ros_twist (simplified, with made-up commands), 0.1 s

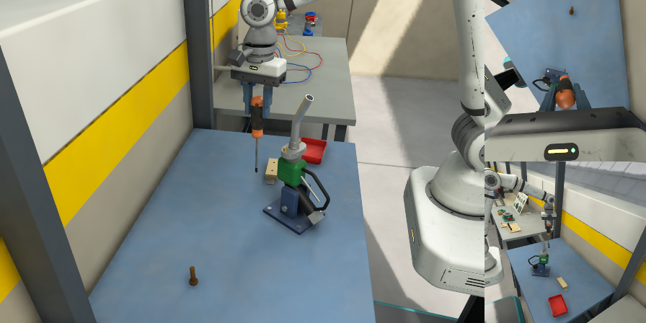R 553 50 369, 0 0 -100, 98 -21 0, 33. Base. Camera 383 816 744, 22 -81 -55, -97 -26 0

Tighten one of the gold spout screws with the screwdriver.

twist: {linear: {x: -0.064, y: -0.087, z: 0.112}, angular: {x: 0.01, y: -0.01, z: 2.02}}
gripper: {position: 0.023}
cmd_vel: {linear: {x: 0.000, y: 0.000}, angular: {z: 0.00}}
